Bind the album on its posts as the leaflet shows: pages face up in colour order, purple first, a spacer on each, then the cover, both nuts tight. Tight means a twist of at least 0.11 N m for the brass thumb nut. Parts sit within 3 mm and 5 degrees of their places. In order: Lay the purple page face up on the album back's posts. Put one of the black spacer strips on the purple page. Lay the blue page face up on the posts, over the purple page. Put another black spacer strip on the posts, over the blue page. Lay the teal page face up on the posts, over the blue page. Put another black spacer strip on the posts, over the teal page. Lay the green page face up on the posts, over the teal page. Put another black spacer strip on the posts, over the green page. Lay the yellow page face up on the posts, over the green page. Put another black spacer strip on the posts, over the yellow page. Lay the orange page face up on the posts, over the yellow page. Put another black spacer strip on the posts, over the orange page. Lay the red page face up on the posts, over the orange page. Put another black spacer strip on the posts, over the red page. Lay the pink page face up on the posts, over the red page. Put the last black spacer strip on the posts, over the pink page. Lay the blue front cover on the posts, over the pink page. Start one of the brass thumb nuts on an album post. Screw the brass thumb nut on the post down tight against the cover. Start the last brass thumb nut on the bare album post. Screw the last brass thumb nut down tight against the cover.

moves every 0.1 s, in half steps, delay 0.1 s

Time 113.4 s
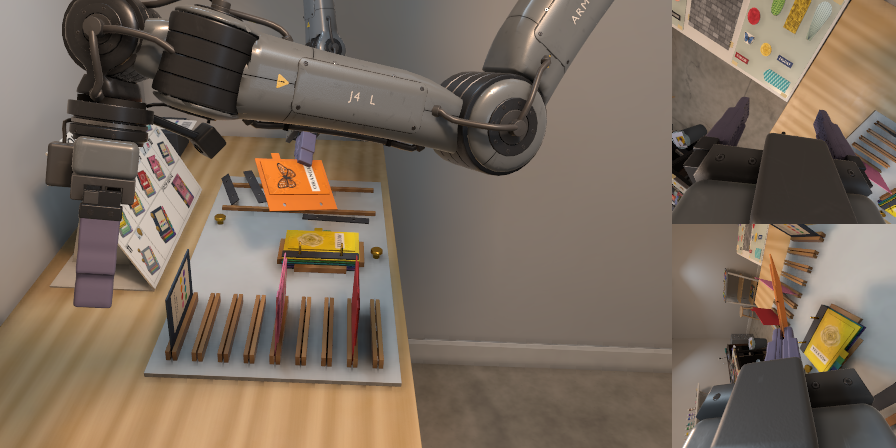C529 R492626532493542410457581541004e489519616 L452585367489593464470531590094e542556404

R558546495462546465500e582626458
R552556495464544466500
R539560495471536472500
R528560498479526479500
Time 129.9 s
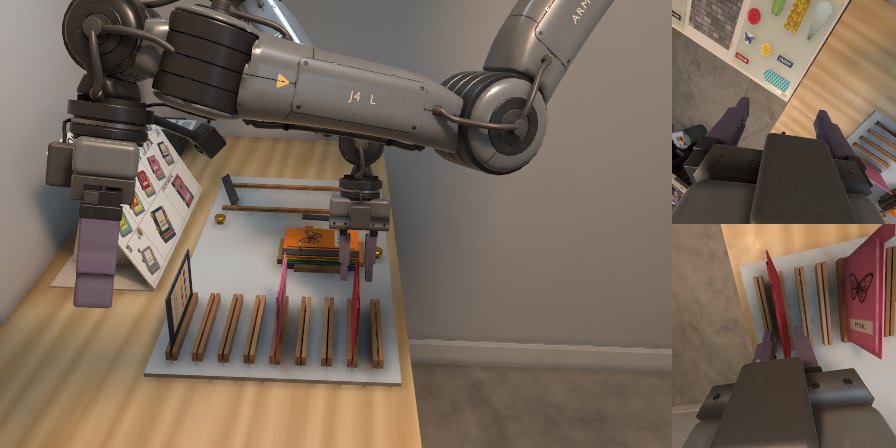C529 R515646467499594466400500502029e466544541 L452585367490593464470531590094e542555404

hold
R500500500500500500500
R500500500
hold
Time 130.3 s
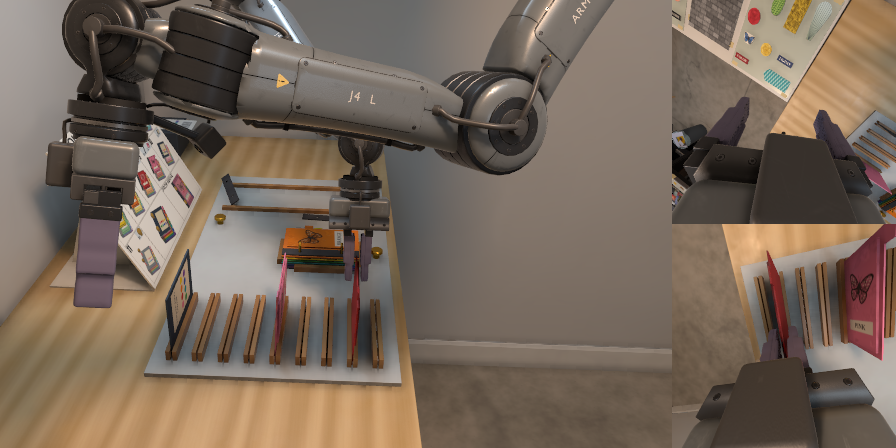C529 R515646467500594466400500501007e466544541 L452585367490593464470531590094e542555404

hold
R499498502
R500482506
R500462515
R500436534
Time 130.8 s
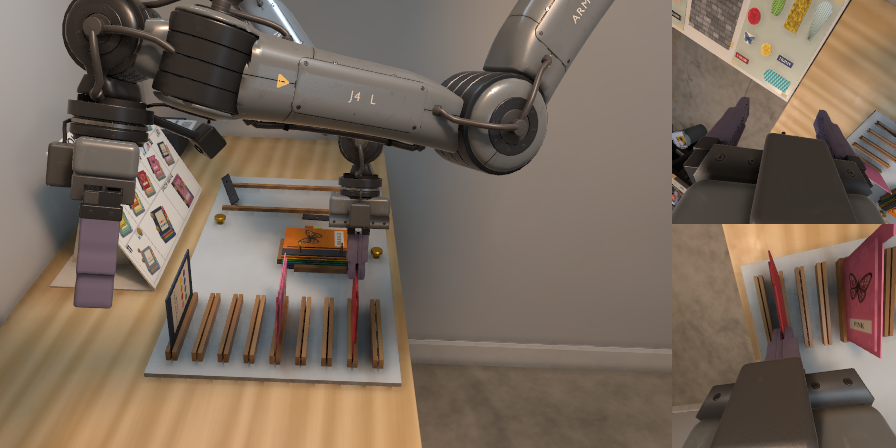C529 R515643468499594466400500501004e465543543 L452585367490593464470531590094e542555404

R500418554e470460551
R499418577e469454568
R500432594501502498500e477454589
R503454612495506494500e490450622
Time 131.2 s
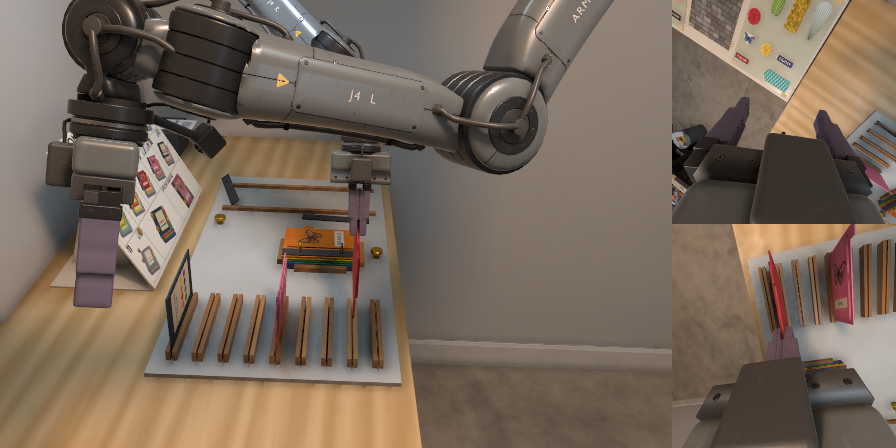C529 R515628479499594465400500501004e460536553 L452585367489593464470531590094e542555404

R503474618491510489500
R501488613482520482500
R499494600474530475500
R495496591467538471500e586448656
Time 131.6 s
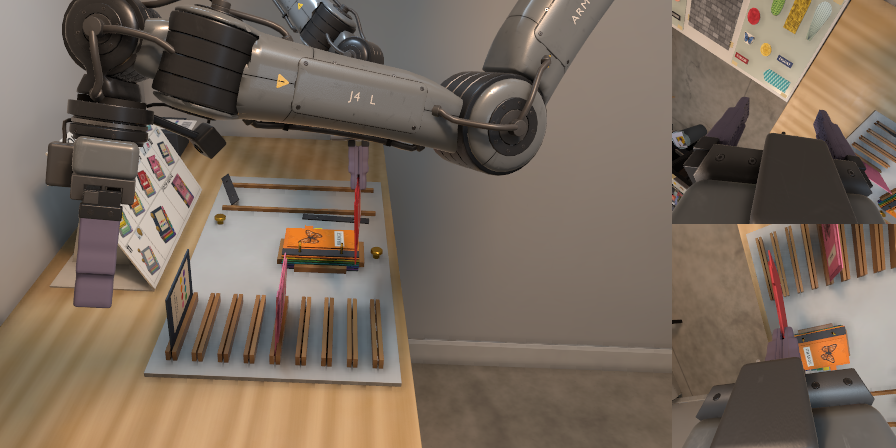C529 R516621506505590457401511513004e466522593 L452585367489593464470531590094e542556404

R494498582462542467500e595450634
R492502573461544465500e585462597
R491506564461546463500e568478565
R488510553464544462500e548498536
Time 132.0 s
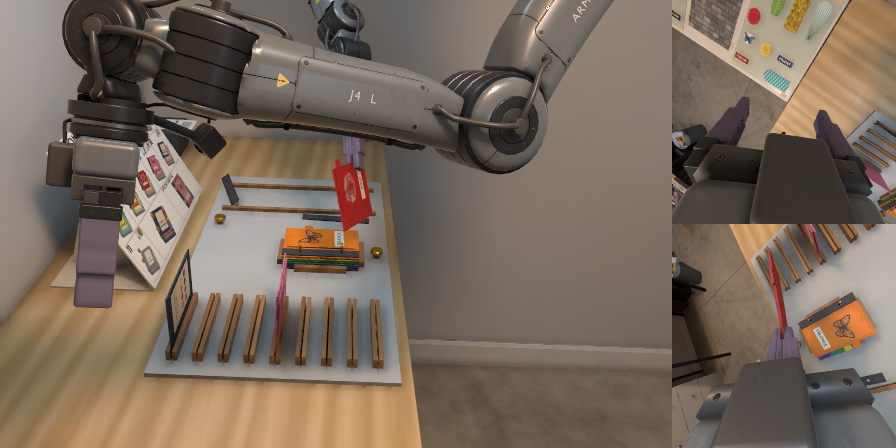C529 R515621521508575435413537533004e481515612 L452585368489593465470531590094e542555404

R489514543463544464500e532524512
R487518529463544464500
R488522519461544463500
R487526509461544463500
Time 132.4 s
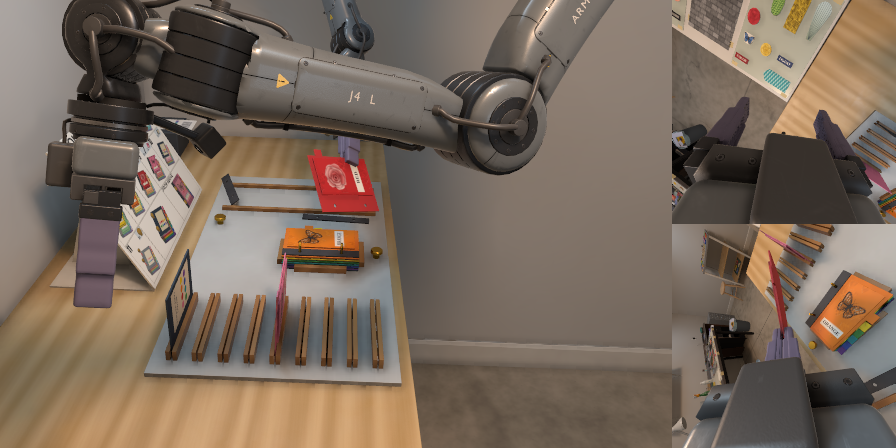C529 R512624531499550413446573542004e490523615 L452585367490593464470531590094e542556404

R489532501463544464500
R486544498463546464500
R485554495464544466500
R489558495469536472500
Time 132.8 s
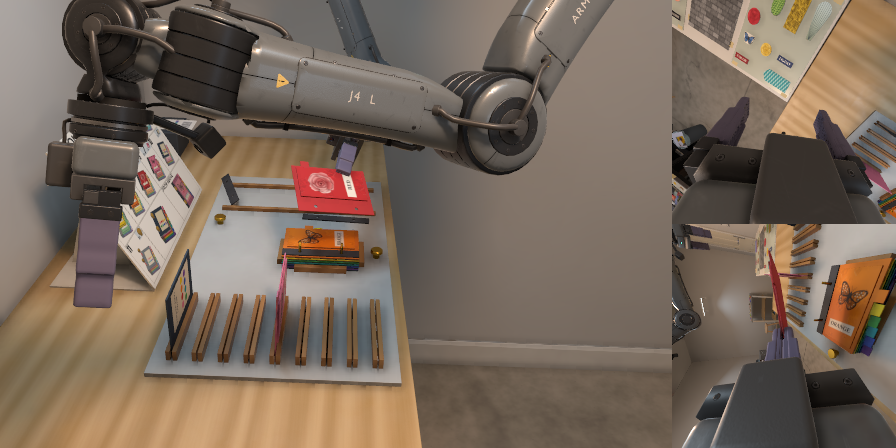C529 R509631532482529406478592532004e500539610 L452585367489593464470531590094e542556404

R490560497477528478500e613576453
R496546501488518486500e585546468
R499530504498510493500e545522482
R496514501501504498500
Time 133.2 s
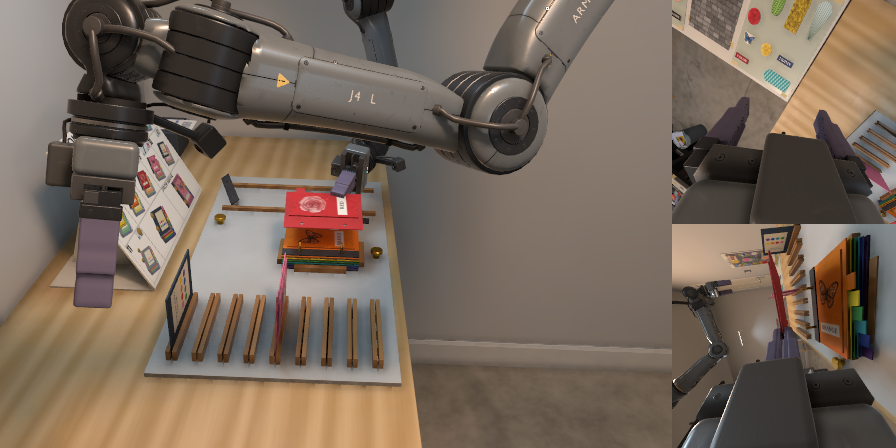C529 R508643532466516407500599517004e523556600 L452585367490593464470531590094e542556404

hold
hold
hold
hold
hold
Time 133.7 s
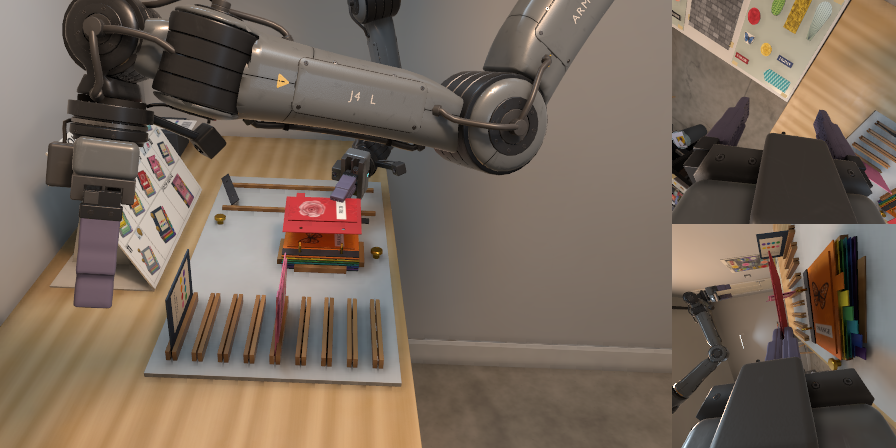C529 R507644532465516408500598517004e524557599 L452585367490593464470531590094e542555404

hold
R498508499
R496518499
R499528498498500501500e535522473
R499534498e542526465
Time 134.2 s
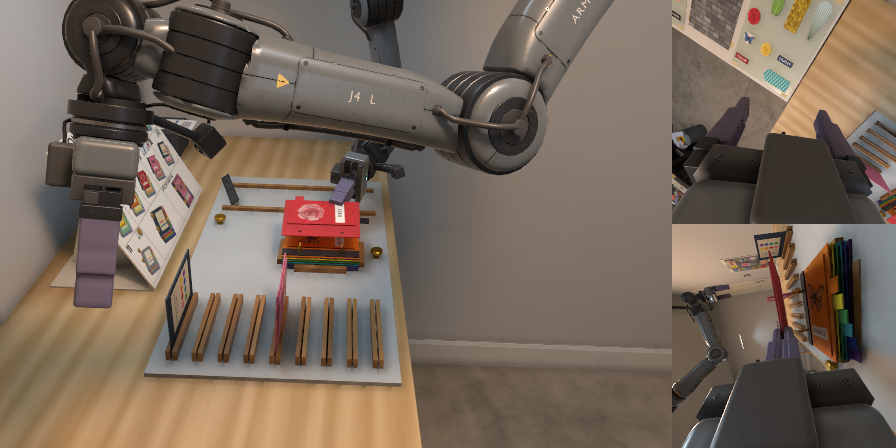C529 R506648532465515408500599517004e528560596 L452585367490593464470531590094e542556404

R502528501e526516468
R498518499504502499500e507508483
R496512499508502500500
R499508498513500500500
